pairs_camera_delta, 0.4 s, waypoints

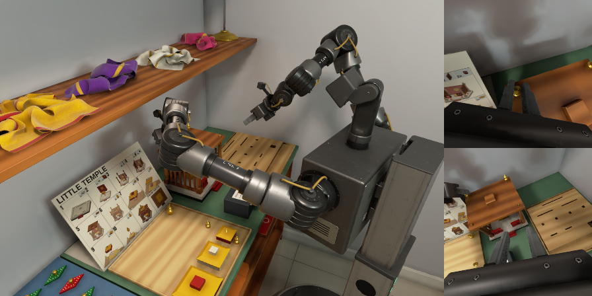R 114 -116 1247, -55 40 73, 61 -40 68, 34. L -256 -21 1295, -37 39 85, 82 -28 49, 16. Base. Camera 884, 0 -86 -51

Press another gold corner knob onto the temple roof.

R: position x=+0 y=+0 z=+1 rotation rx=-0.2 ry=+0.5 rz=+0.2 | L: position x=+1 y=+13 z=+7 rotation rx=-0.2 ry=+0.1 rz=-0.1 grip=-16 | base forward=+0 left=+0 turn_left=+0.0
